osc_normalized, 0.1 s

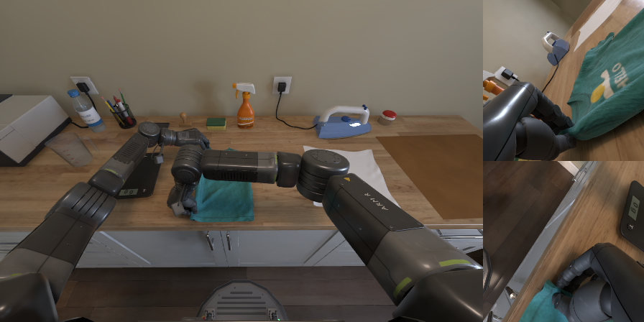R 341 158 940, 0 -34 -94, 3 94 -34, 0, tips 17 42 123, 21 57 126, 4 56 125, -12 51 121, -27 52 109. L 620 159 940, 29 -37 -88, -13 90 -42, 0, tips 15 -38 126, 23 -52 126, 4 -53 127, -12 -47 121, -28 -49 110. Base. Head 0 48. Camera 72 2 1481, 67 0 -74, 0 -100 0

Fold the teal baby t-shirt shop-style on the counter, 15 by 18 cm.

[0.000, 0.000, 0.000, 0.000, 0.000, 0.000, 1.00, -0.006, -0.081, 0.025, 0.000, 0.050, 0.012, 0.000, 0.044, 0.006, 0.000, 0.044, 0.006, -0.006, 0.038, 0.000, 0.000, 0.000, 0.000, 0.000, 0.000, 0.000, 1.00, -0.006, 0.094, 0.031, 0.006, -0.075, 0.025, 0.000, -0.056, 0.012, -0.006, -0.050, 0.000, -0.006, -0.031, 0.000, 0.000, 0.000, 0.000, 0.000, 0.000]
